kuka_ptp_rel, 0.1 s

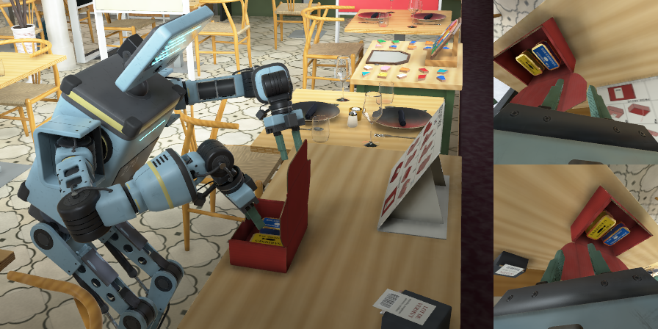R joints 118 59 -71 101 93 -79 -3, 578 -279 960, 31 33 -89, -71 71 1, 45. L joints 126 28 -76 94 85 -84 29, 587 63 987, 30 -27 -92, 62 79 -3, 45. Torso joints 333. Base. Camera 983 -1495 1692, -30 86 -42, 95 31 -4

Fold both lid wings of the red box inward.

R: PTP_REL {A1 0.50, A2 -2.45, A3 0.69, A4 -7.49, A5 2.50, A6 -3.34, A7 -11.15}
L: PTP_REL {A1 -0.49, A2 0.20, A3 1.66, A4 -3.58, A5 2.72, A6 -0.31, A7 -10.56}
